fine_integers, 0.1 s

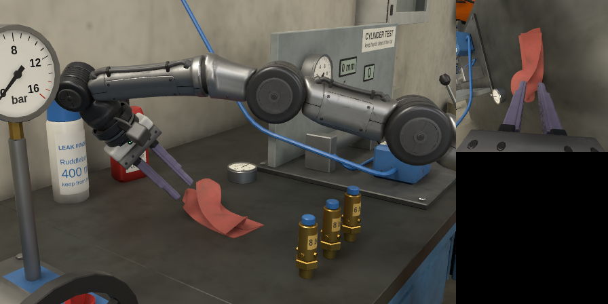R 517 148 62, -26 -60 -76, 30 69 -66, 21. Camera -49 746 361, 59 -76 -28, -79 -61 0
51655,14759,6230,-5685,-27582,10299,2107

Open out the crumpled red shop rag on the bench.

51699,14537,5930,-5698,-27581,10298,2407
